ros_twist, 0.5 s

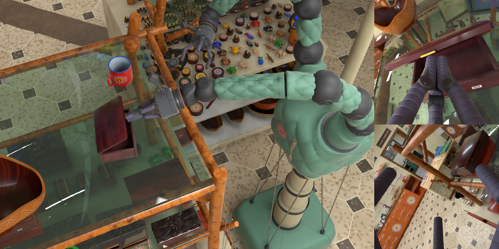R 478 -280 1480, 62 78 -7, 72 -60 -33, 102. L 816 -3 1653, 97 -14 -22, -14 -99 0, 2. Camera 977 838 2811, -22 -53 -82, -92 39 0

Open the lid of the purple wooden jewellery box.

right_twist: {linear: {x: 0.000, y: 0.000, z: 0.000}, angular: {x: 0.00, y: 0.00, z: 0.00}}
right_gripper: {position: 0.102}
left_twist: {linear: {x: 0.015, y: -0.002, z: 0.015}, angular: {x: -0.01, y: -0.05, z: 0.00}}
left_gripper: {position: 0.000}
